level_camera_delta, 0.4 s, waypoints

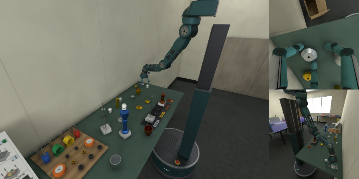R 115 682 1429, 0 100 0, 25 0 -97, 70, tips 0 -43 152, 38 22 152, -37 22 152. Base. Camera 697, 0 47 88, 100 -1 0

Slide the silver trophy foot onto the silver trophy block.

R500502500500500500488t500507499i493495499m507495499
